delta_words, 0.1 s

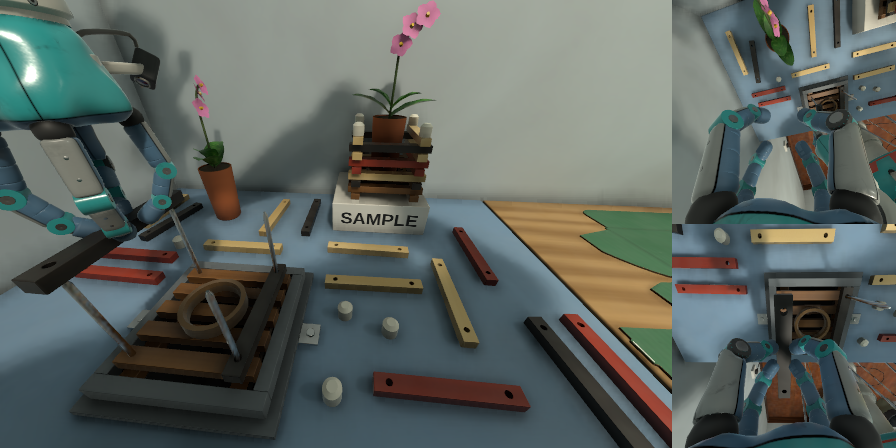R -182 99 162, -1 100 0, 64 1 -77, 20, tips 0 -17 122, 17 0 122, 0 17 123, -17 0 122. L -250 -82 302, 0 100 0, 91 0 42, 43, tips 0 28 123, 28 0 123, 0 -28 123, -28 0 123. Base. Head -25 33. Camera 245, 0 54 84, 100 0 0

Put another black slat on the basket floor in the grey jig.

R down 5 close 15t500514493i482498491m499478488r520498489 L right 0 open 1t500500499i500500500m500500500r500500500 B500500500 E500500
